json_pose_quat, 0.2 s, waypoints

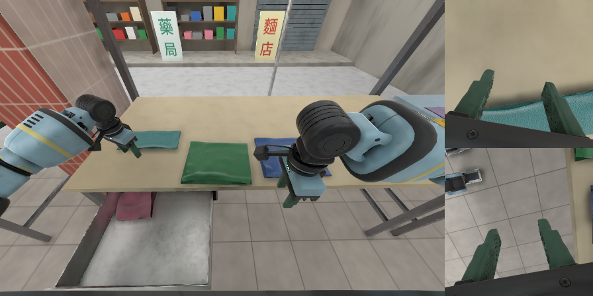R 384 -161 961, 1 0 -100, 100 -1 1, 46. L 607 361 883, 12 -1 -99, 40 92 4, 58. Base. Head 0 45. Camera 194 0 1317, 71 0 -71, 0 -100 0
{"right": {"position": [0.384, -0.161, 0.961], "rotation": [0.001, 0.710, 0.704, 0.002], "gripper": 0.046}, "left": {"position": [0.607, 0.361, 0.883], "rotation": [0.058, 0.205, 0.977, 0.007], "gripper": 0.058}, "base": [0.000, 0.000, 0.000], "head": [-0.001, 0.785]}

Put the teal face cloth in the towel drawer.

{"left": {"position": [0.633, 0.360, 0.878], "rotation": [0.059, 0.136, 0.989, 0.002]}, "head": [-0.003, 0.785]}
